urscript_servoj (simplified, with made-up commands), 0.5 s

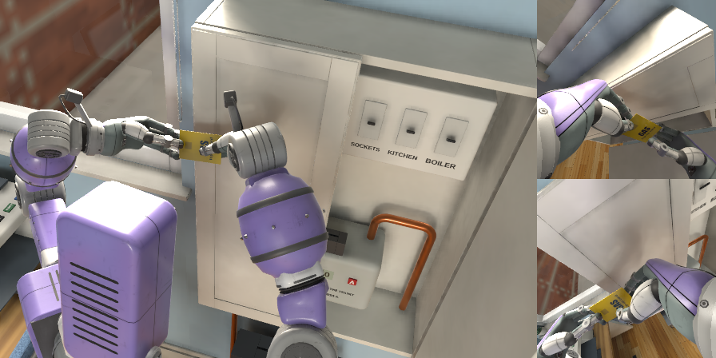R joints 152 -1 -58 66 -73 79 -84, 357 234 443, -41 72 -56, 91 26 -33, 24, tips 15 28 125, 21 66 125, 4 66 125, -15 126 113. L joints 24 90 83 126 102 -91 136, 311 294 431, 70 -71 -10, -65 -69 32, 0, tips 15 -43 124, 22 -53 125, 6 -52 125, -13 -47 121. Torso joints 434. Camera 42 -436 1031, 41 63 -66, 87 -49 7
right: servoj([2.6457, -0.0230, -1.0203, 1.1555, -1.2754, 1.3812, -1.4671])
right: rq_move(192)
right: set_thumb([0.015, 0.028, 0.125])
right: set_index([0.021, 0.066, 0.125])
right: set_middle([0.004, 0.066, 0.125])
right: set_ring([-0.015, 0.126, 0.113])
left: servoj([0.4242, 1.5757, 1.4561, 2.2010, 1.7739, -1.5935, 2.3812])
left: rq_move(255)
left: set_thumb([0.015, -0.043, 0.124])
left: set_index([0.022, -0.053, 0.125])
left: set_middle([0.006, -0.052, 0.125])
left: set_ring([-0.013, -0.047, 0.121])
set_torso([0.434])

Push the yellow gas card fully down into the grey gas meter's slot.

right: servoj([2.6455, -0.0232, -1.0203, 1.1552, -1.2764, 1.3799, -1.4683])
right: rq_move(255)
right: set_thumb([0.018, 0.054, 0.118])
right: set_index([0.021, 0.053, 0.121])
right: set_middle([0.004, 0.058, 0.125])
right: set_ring([-0.015, 0.127, 0.113])
left: set_thumb([0.015, -0.067, 0.111])
left: set_index([0.020, -0.040, 0.119])
left: set_middle([0.005, -0.041, 0.119])
left: set_ring([-0.013, -0.046, 0.121])
